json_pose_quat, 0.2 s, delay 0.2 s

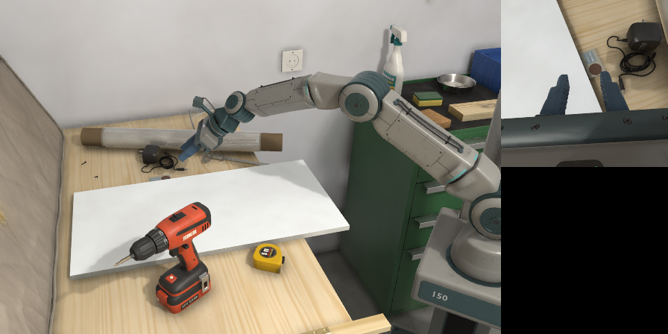R 105 -820 114, 29 -69 -67, -89 -45 8, 39. Camera 1103 -43 830, -74 -42 -52, -49 87 0
{"arm": {"position": [0.105, -0.820, 0.114], "rotation": [0.245, 0.787, -0.461, 0.328], "gripper": 0.039}}

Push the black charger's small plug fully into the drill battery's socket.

{"arm": {"position": [0.037, -0.860, 0.071], "rotation": [0.245, 0.743, -0.510, 0.357], "gripper": 0.036}}
